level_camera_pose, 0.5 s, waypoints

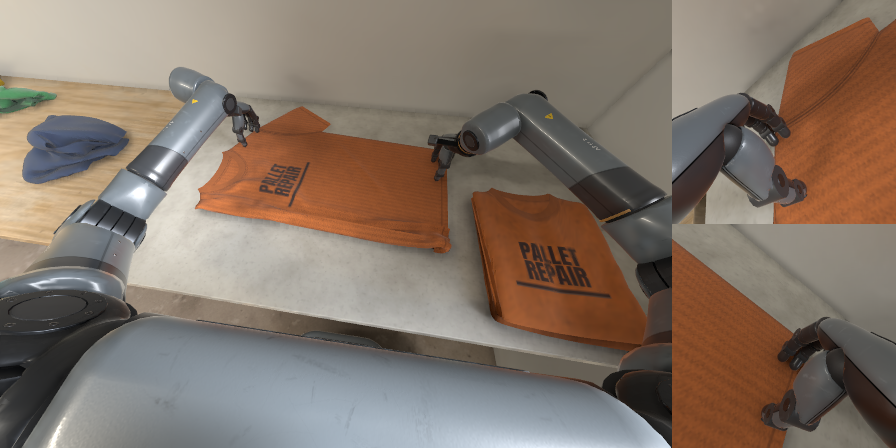R 296 463 485, -1 100 0, 23 0 97, 56, tips 17 11 123, 27 83 124, 6 83 124, -16 84 121. L -280 459 626, 1 100 1, -23 1 -97, 56, tips 17 -11 123, 27 -83 125, 6 -83 124, -16 -83 121. Base. Head 8 58. Camera 489, 0 85 53, 100 0 0
R574616371499600500523500597056t500500500i500500500m500500500r500500500 L430615406501600501477501403056t500500500i500500500m500500500r500500500 B500500500 E500500

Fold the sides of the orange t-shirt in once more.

R574618371 L430617407
